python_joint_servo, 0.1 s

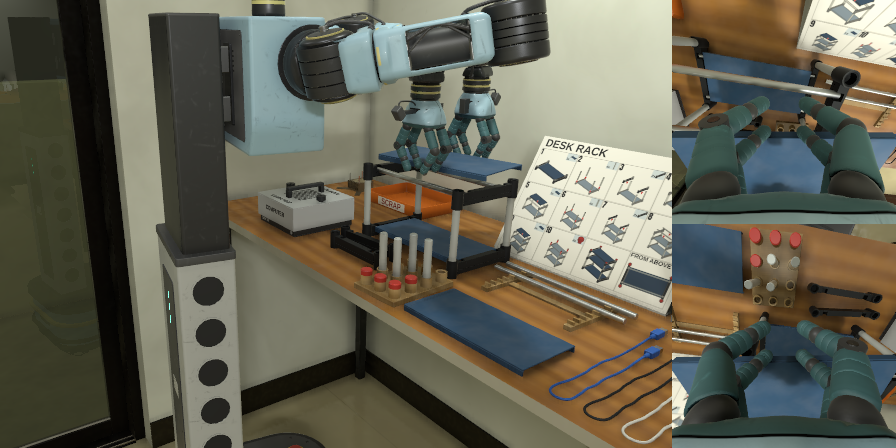R joints 104 36 -102 124 98 -81 -22, 349 -76 1024, -1 0 -100, -33 95 0, 26, tips 19 -21 131, 19 21 131, -19 22 131, -19 -21 131. L joints 98 6 -99 69 -80 85 -10, 520 -15 1025, 1 0 -100, 33 -95 0, 30, tips 19 23 131, 19 -23 131, -19 -23 131, -19 23 131. Torso joints 748. Base. Camera -323 -1117 1297, 40 86 -31, 91 -42 1
right.servo_j([1.819, 0.622, -1.772, 2.172, 1.710, -1.416, -0.384])
right.gripper.move(0.026)
right.move_thumb(0.019, -0.021, 0.131)
right.move_index(0.019, 0.021, 0.131)
right.move_middle(-0.019, 0.022, 0.131)
right.move_ring(-0.019, -0.021, 0.131)
left.servo_j([1.706, 0.109, -1.732, 1.196, -1.404, 1.479, -0.170])
left.gripper.move(0.030)
left.move_thumb(0.019, 0.023, 0.131)
left.move_index(0.019, -0.023, 0.131)
left.move_middle(-0.019, -0.023, 0.131)
left.move_ring(-0.019, 0.023, 0.131)
torso.move(0.748)
base.move(0.000, 0.000, 0.000)

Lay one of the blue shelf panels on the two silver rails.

right.servo_j([1.793, 0.500, -1.769, 2.064, 1.698, -1.403, -0.325])
right.move_ring(-0.019, -0.022, 0.131)
left.servo_j([1.690, 0.156, -1.741, 1.209, -1.410, 1.471, -0.248])
left.move_middle(-0.019, -0.025, 0.132)
left.move_ring(-0.019, 0.024, 0.131)
